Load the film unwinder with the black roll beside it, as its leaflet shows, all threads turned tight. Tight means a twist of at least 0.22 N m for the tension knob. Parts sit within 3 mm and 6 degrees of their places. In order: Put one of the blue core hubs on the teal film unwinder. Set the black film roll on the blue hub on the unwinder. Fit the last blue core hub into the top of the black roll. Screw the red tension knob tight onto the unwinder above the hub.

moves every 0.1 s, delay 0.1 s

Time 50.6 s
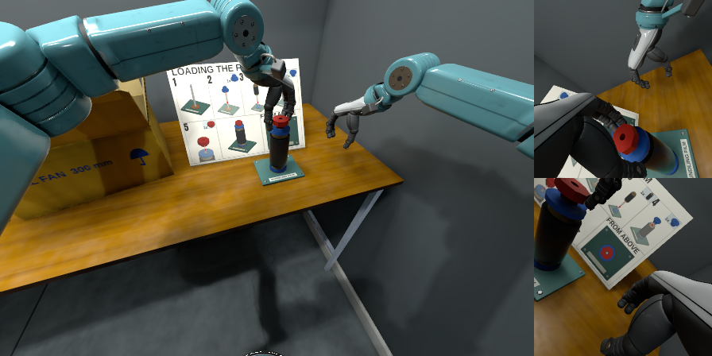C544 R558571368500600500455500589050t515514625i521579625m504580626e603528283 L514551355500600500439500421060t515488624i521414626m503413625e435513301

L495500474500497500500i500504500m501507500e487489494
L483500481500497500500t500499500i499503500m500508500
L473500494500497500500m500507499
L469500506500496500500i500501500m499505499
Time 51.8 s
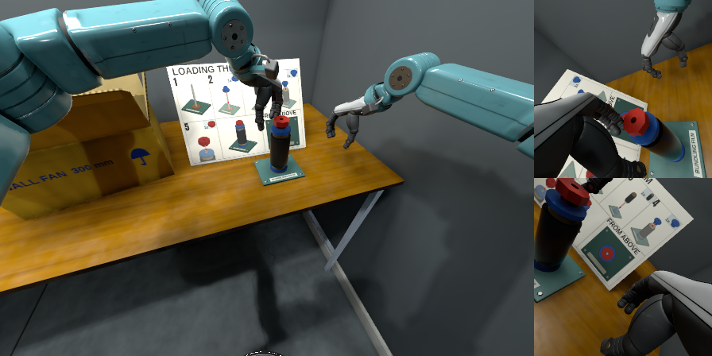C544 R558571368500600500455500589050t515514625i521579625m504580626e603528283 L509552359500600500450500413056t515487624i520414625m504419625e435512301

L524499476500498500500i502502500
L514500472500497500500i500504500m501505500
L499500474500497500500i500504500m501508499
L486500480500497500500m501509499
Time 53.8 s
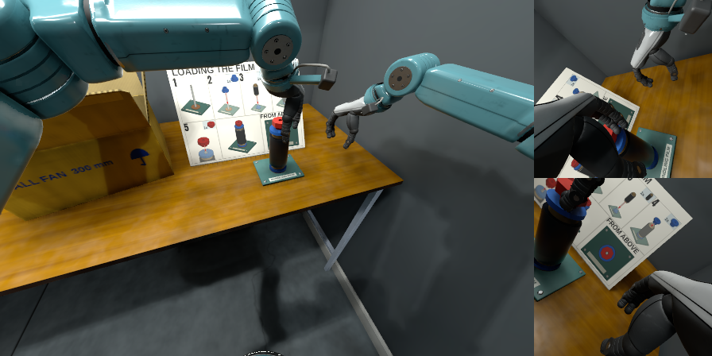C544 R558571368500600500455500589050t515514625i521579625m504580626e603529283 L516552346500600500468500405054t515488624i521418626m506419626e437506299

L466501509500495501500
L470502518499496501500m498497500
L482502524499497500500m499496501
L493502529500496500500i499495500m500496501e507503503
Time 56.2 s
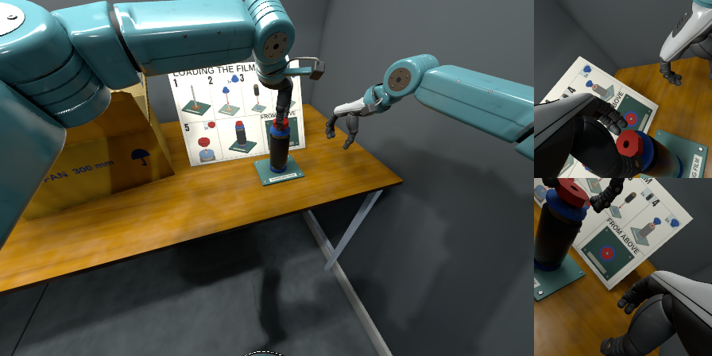C544 R558571368500600500455500589050t515514625i521579625m504580626e603529283 L513553361500600500476500403047t516480624i521417625m504419625e443511301

L500500500500515500500t502471491i499519497m500510497e490503501
L499500501500516500500t502470491i499516497m500508498
L499499503501516500500t501469489i499516496m500509498
L500499503501516500500t500470490
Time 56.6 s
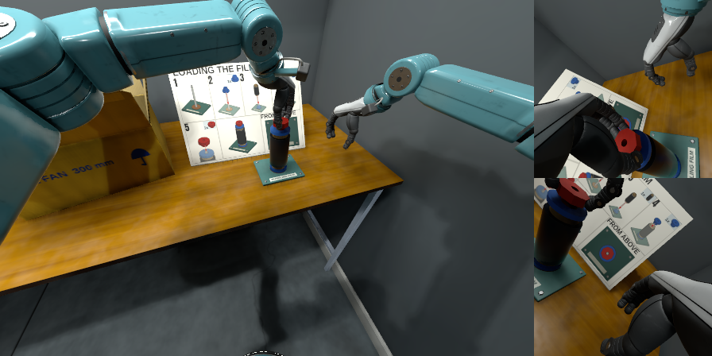C544 R558571368500600500455500589050t515514625i521579625m504580626e603529283 L513553360500600500457500410034t519475624i520427625m504426624e441512302

L500499503500517500500i500516496m501507499
L500499503500516499500t498470489
L500500503500512499500
L501500502500508500500t496469489
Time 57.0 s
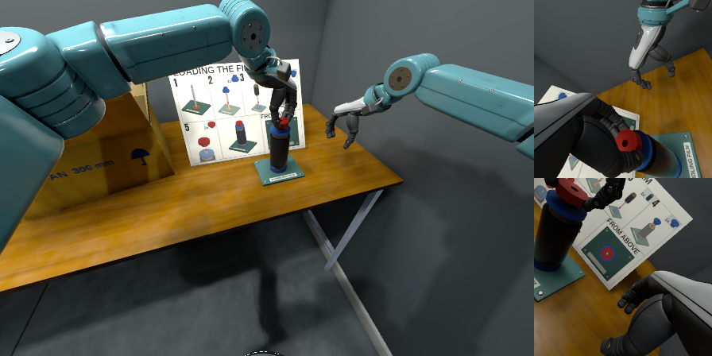C544 R558571368500600500455500589050t515514625i521579625m504580626e603529283 L513553361500600500437500423033t520475624i520427625m504427624e438516303

L501500502501506500500
L501500502501506500500
L501500502500506499500
L501500502500506499500
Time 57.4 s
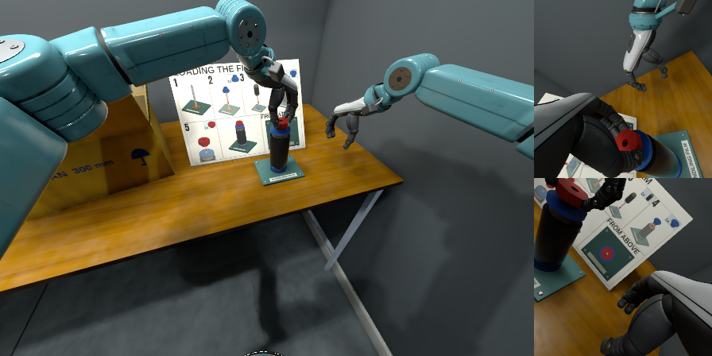C544 R558571368500600500455500589050t515514625i521579625m504580626e603529283 L513553361500600500431500428033t520475624i520428625m504427624e438517303

L501500502500506500500t495469488
L501500502500507500500
L501500502501507500500t494469488
L501500502501506500500
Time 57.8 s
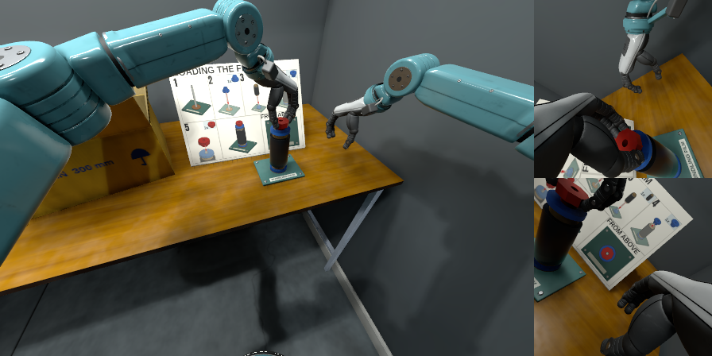C544 R558571368500600500455500589050t515514625i521579625m504580626e603529283 L513553360500600500425500434033t520475624i520427625m504427624e438518304

L502500502500506500500
L502500502500506499500t493470489m501507498
L500501501500499500500
hold
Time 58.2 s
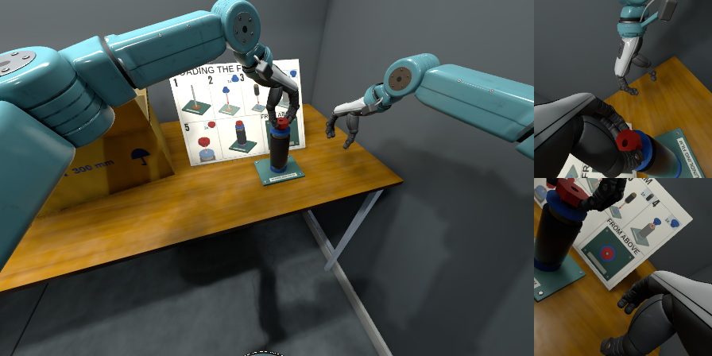C544 R558571368500600500455500589050t515514625i521579625m504580626e603529283 L513553360500600500423500437033t520475624i520427625m504427624e438519304

hold
hold
Lt493470489i500515496
L500500501500500500500
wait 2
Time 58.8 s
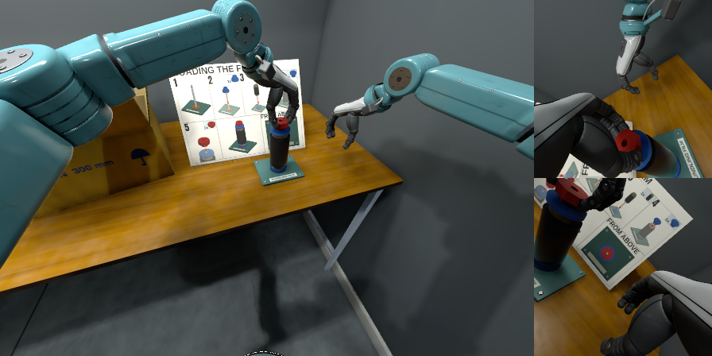C544 R558571368500600500455500589050t515514625i521579625m504580626e603529283 L513553360500600499424499435033t518475624i521427625m504426624e438519304

hold
Lt498474491i500514497
Lt496488497i500506499m500503499
Lt499500500i500499500m500499500
L500500501500500500500t499501500
Lt499501500i500499500m500498500
L500498501500499500500t499501500i500498500m500498500
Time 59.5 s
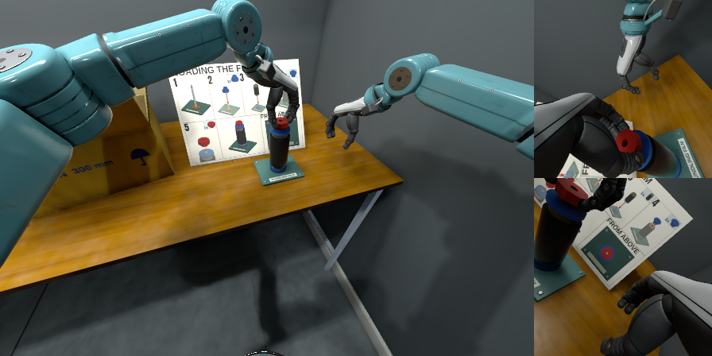C544 R558571368500600500455500589050t515514625i521579625m504580626e603529283 L513553360500600500424499435037t520477624i521425625m504425624e438518303

L500490501t499503500i500496500m500496500
L500479500t497513500i500490501m500491501
L501468499500501500500t496515500
L501462497t497509499i500496500m500496500
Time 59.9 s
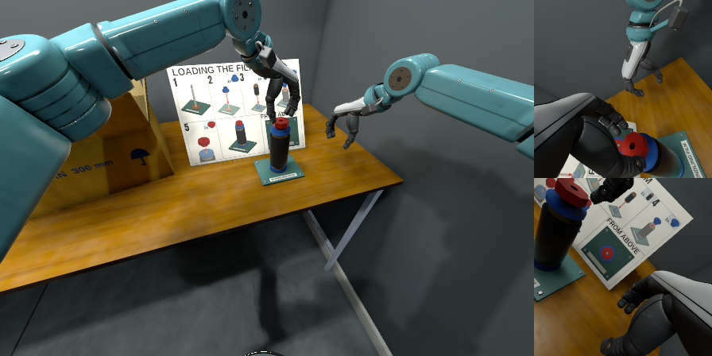C544 R558571368500600500455500589050t515514625i521579625m504580626e603529283 L513544360500600500424500435057t517488625i521416626m504417625e440515303

L499467496500501500500t498502500
L497476495
L497488497
L499496499
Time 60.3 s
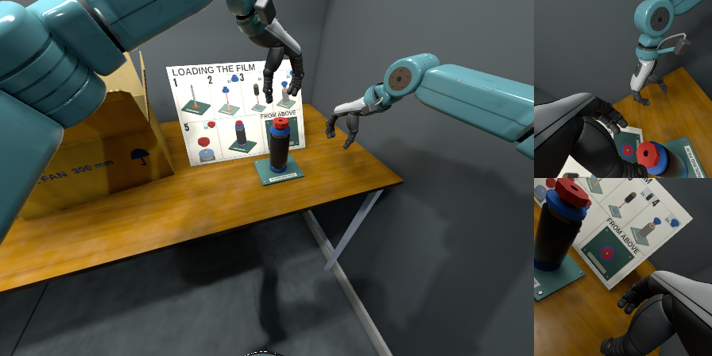C544 R558571368500600500455500589050t515514625i521579625m504580626e603529283 L512534359500600500424500435059t515490625i521416625m504416625e442510301

hold
hold
hold
hold
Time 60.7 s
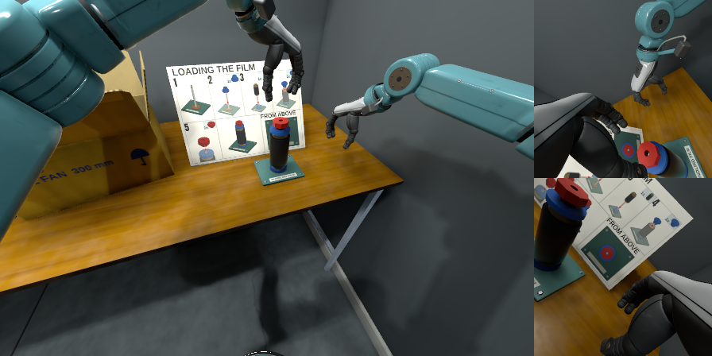C544 R558571368500600500455500589050t515514625i521579625m504580626e603529283 L512534359500600500424500435059t515490625i521416625m504416625e442510301

hold
hold
hold
hold
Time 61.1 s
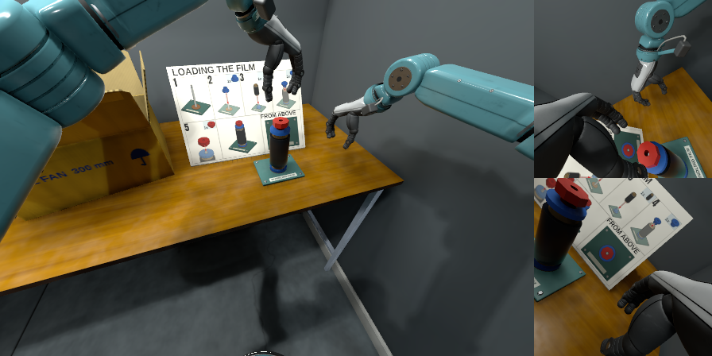C544 R558571368500600500455500589050t515514625i521579625m504580626e603529283 L512534359500600500424500435059t515490625i521416625m504416625e442510301

done
